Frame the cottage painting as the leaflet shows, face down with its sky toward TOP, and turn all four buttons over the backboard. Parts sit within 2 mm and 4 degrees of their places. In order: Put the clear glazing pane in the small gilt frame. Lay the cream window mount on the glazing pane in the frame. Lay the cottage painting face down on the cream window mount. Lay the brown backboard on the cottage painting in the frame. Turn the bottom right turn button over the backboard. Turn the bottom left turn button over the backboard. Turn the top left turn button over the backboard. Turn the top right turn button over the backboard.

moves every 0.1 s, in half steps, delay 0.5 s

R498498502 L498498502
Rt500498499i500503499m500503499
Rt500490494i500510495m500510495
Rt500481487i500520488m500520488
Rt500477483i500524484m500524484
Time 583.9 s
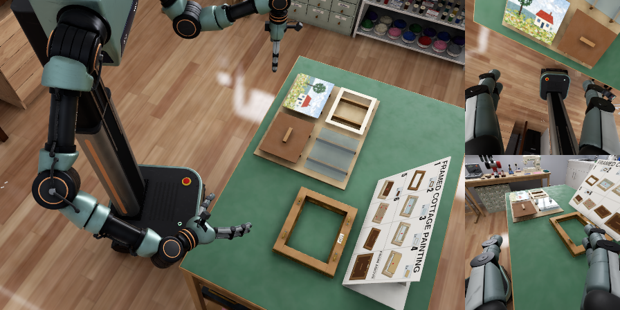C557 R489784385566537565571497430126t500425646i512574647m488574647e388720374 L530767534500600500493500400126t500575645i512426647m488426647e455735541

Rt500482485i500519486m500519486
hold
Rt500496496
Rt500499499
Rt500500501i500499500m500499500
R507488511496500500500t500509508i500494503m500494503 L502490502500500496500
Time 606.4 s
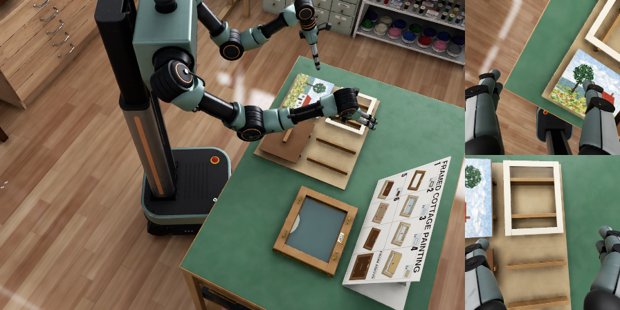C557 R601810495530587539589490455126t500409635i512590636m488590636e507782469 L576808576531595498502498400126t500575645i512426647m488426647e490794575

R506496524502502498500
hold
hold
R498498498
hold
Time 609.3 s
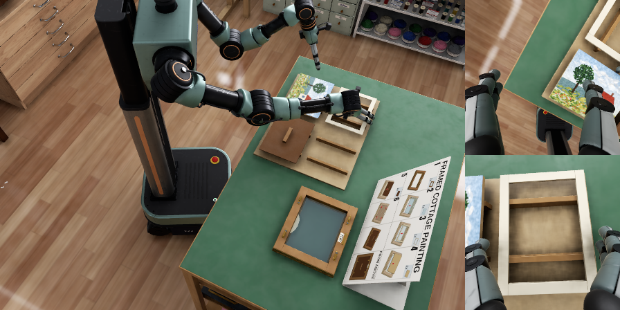C557 R606829515524585548590500455126t500409635i512590636m488590636e513773476 L576808576531595498502498400126t500575645i512426647m488426647e490794575

hold
Rt500504503i500496503m500496503
Rt500506504i500496503m500496503
Rt500506504i500496503m500496503
Rt500505503i500495503m500496503
Rt500505503i500495503m500495503
Ri500495503m500498501
Rt500499499i500496503m500500499
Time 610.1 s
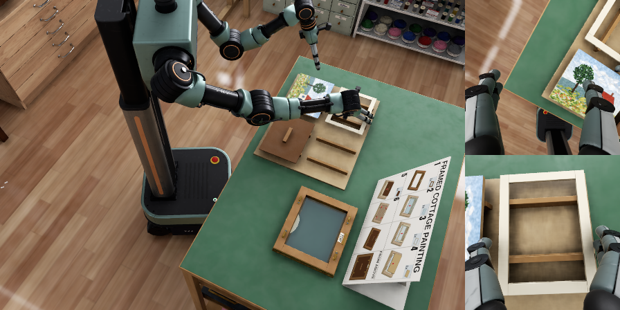C557 R606829515524585548589500455126t500412638i512586639m488587638e513773476 L576808576531595498502498400126t500575645i512426647m488426647e490794575

Ri500496503
Ri500495503
Ri500492502m500502499
Ri500492501m500503499
hold
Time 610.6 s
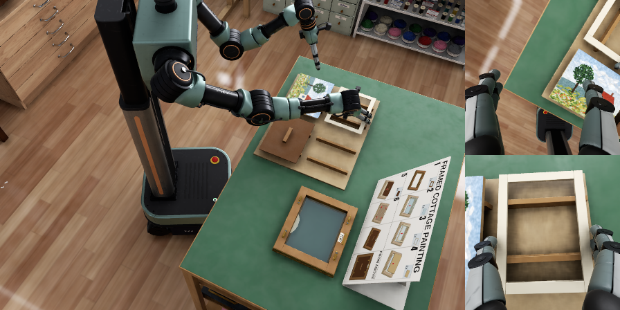C557 R606829515524585548589500455126t500418642i512580643m488583641e513773476 L576808576531595498502498400126t500575645i512426647m488426647e490794575

R496500500500500502500i500493501
Ri500493501
Ri500492501
Ri500493501
Ri500493501
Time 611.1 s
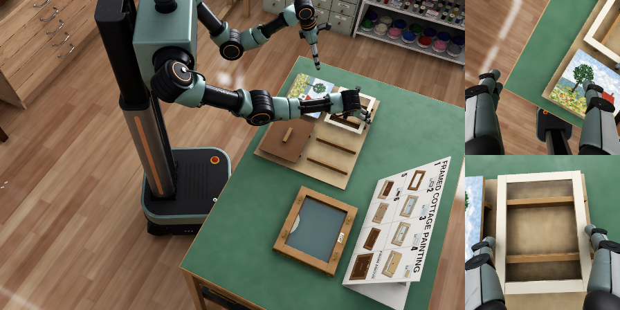C557 R606829515524585547589499455126t500416640i512573646m488586639e513773476 L576808576531595498502498400126t500575645i512426647m488426647e490794575

Rt500503502i500496502m500497502
Rt500506503i500493502m500494503
Rt500509504i500491502m500493503
Rt500507503i500492502
Rt500508504i500489502m500496502
hold
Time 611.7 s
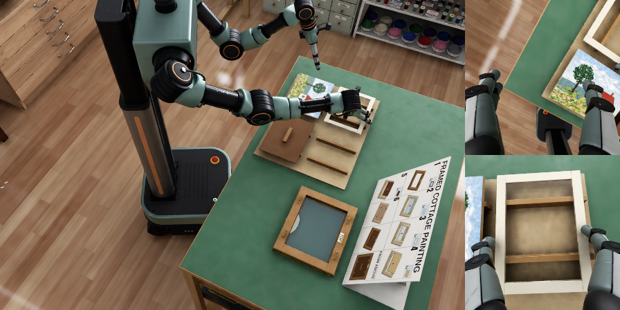C557 R606829515524585547589500455126t500416640i512568646m488586639e513773476 L576808576531595498502498400126t500575645i512426647m488426647e490794575

Rt500509504i500488502m500496502
hold
R496492500t500504502i500494501m500499500
R498476500t500499500i500500501m500501500
R500456506498500496500t500497499i500503500m500502499
R502436514496500492500t500494496i500511499m500507495
R502430522496500490500t500489492i500523490m500516490
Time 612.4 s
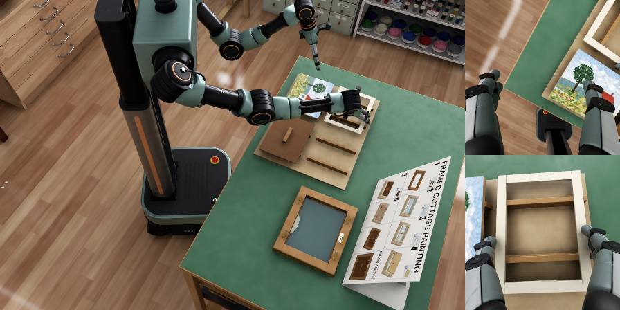C557 R606829515524585548589500455126t500418641i512568646m488580642e514773476 L576808576531595498502498400126t500575645i512426647m488426647e490794575

R502432528496500490500t500492494m500513492
R502446524496500492500t500496497m500506496
R502458518496500492500m500498500
R502474510m500496502
R500488504
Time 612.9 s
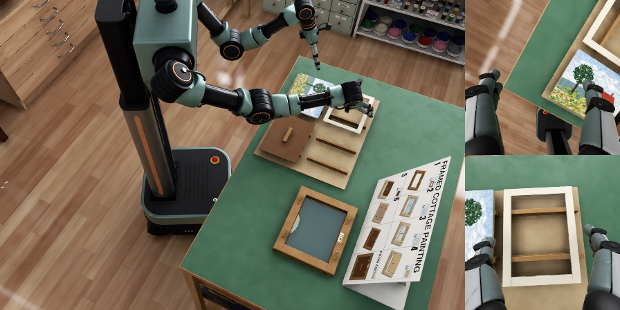C557 R607819517526585546589496455126t500415640i512574645m488584640e513774478 L576808576531595498502498400126t500575645i512426647m488426647e490794575

hold
hold
R496498500
hold
hold
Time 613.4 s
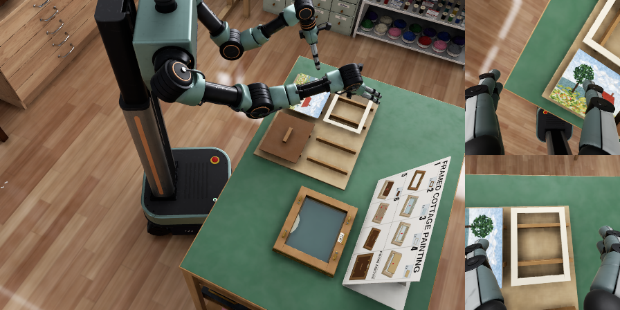C557 R608808522532584543589490455126t500408635i512590637m488591635e512773483 L576808576531595498502498400126t500575645i512426647m488426647e490794575

hold
R496514492
R494530486502500502500
R492544478506500506500
R492552474506500506500
R492556476506500506500
R492556480504500506500
R494548488502500506500
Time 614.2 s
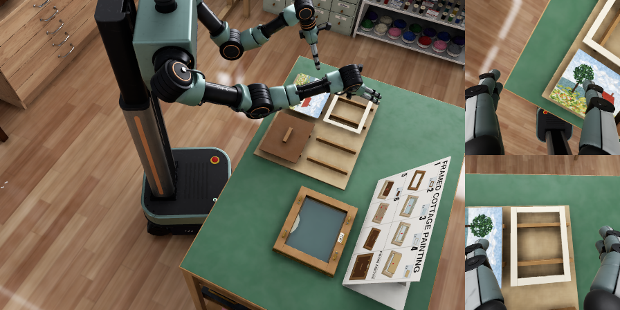C557 R608810521531584544589490455126t500409635i512590636m488590636e512773483 L576808576531595498502498400126t500575645i512426647m488426647e490794575

R496542494500500506500
R498530498
R496522498498500502500
R496510498
hold
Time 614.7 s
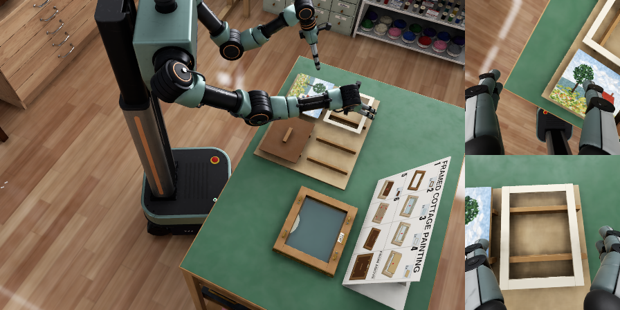C557 R606825515526584548589498455126t500409635i512590636m488590636e512775477 L576808576531595498502498400126t500575645i512426647m488426647e490794575

R496498500
hold
hold
hold
Rt500506504i500494504m500496503
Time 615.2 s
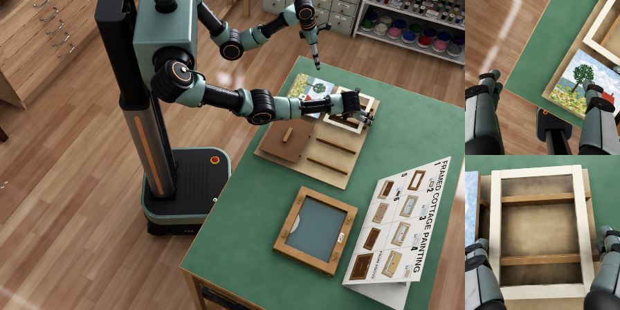C557 R606831515524585547589500455126t500409635i512590636m488590636e514773476 L576808576531595498502498400126t500575645i512426647m488426647e490794575

hold
Rt500506504i500494504m500496503
Rt500505503i500495503m500496503
Rt500504503i500495503
Rt500499500i500495503m500501500
Rt500500499i500501500m500499500
Rt500504502i500499501m500497502
Rt500508504i500496502m500494503
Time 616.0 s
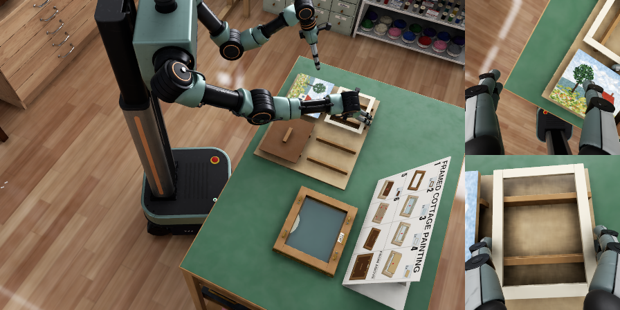C557 R606831515524585547589500455126t500415639i512584640m488586639e514773476 L576808576531595498502498400126t500575645i512426647m488426647e490794575

Rt500508504i500494502
Rt500508504i500493503m500494503
Rm500494503
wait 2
R498484500502500496500
R496466498502500494500
R494448496502500490500
R492442488504500490500
R482448462502500490500
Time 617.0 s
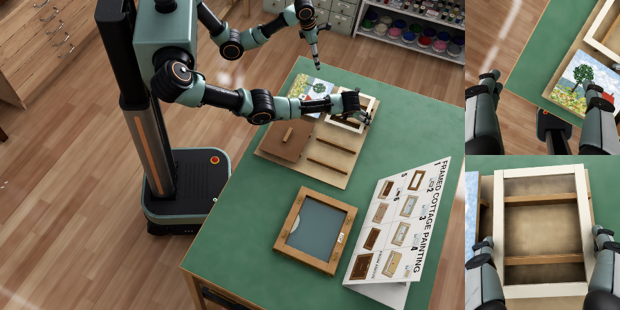C557 R606831515524585547589500455126t500417641i512581642m488584640e514773476 L576808576531595498502498400126t500575645i512426647m488426647e490794575

R474462432500500492500
R466476412498500494500
R464484404498500494500
R464486402498500494500
R464486400496500496500
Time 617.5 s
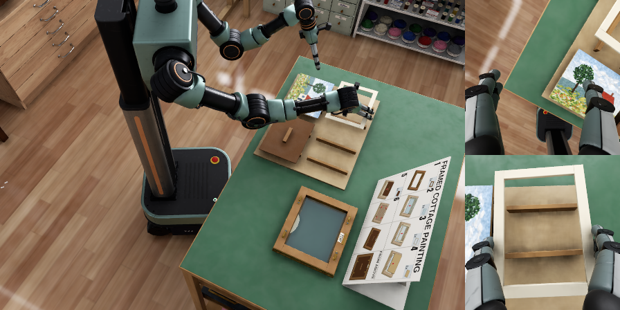C557 R606821513530582549589494455126t500417641i512581642m488584640e509778476 L576808576531595498502497400126t500575645i512426647m488426647e490794575

R464486404496500496500
R464488404498500496500
R464488404498500496500
R464488404496500496500
R462488402496500496500
